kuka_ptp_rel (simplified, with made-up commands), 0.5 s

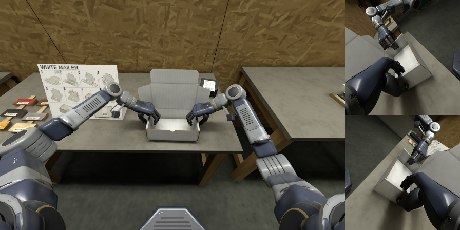R joints 32 50 -47 71 79 -90 -66, 528 -119 61, 1 15 -99, 6 99 15, 25, tips 16 30 124, 23 70 124, 7 70 124, -10 43 58, -22 41 52. L joints 40 72 -84 67 113 -70 -71, 536 113 62, -1 -14 -99, -2 99 -14, 25, tips 15 -28 124, 23 -67 124, 6 -68 123, -10 -43 58, -22 -41 51. Torso joints 530. Base. Head 0 48. Camera 114 0 589, 67 0 -74, 0 -100 0

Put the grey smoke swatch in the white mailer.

R: PTP_REL {A1 -0.30, A2 7.57, A3 0.74, A4 10.56, A5 -3.68, A6 -5.13, A7 22.42}
R: GRIP(60.8)
R: SET_thumb({thumb_x -1.0, thumb_y -12.1, thumb_z 1.2})
R: SET_index({index_x 0.1, index_y 5.4, index_z 1.1})
R: SET_middle({middle_x 0.1, middle_y 6.7, middle_z 1.3})
R: SET_ring({ring_x 0.6, ring_y -2.0, ring_z 3.7})
R: SET_little({little_x 1.0, little_y -0.7, little_z 3.9})
L: PTP_REL {A1 2.84, A2 11.93, A3 -0.09, A4 11.93, A5 -2.58, A6 1.91, A7 23.39}
L: GRIP(60.0)
L: SET_thumb({thumb_x -0.1, thumb_y 11.7, thumb_z 1.2})
L: SET_index({index_x 0.1, index_y -7.6, index_z 0.4})
L: SET_middle({middle_x 0.0, middle_y -7.4, middle_z 1.0})
L: SET_ring({ring_x 0.1, ring_y 0.1, ring_z 4.6})
L: SET_little({little_x 0.1, little_y -0.3, little_z 2.9})
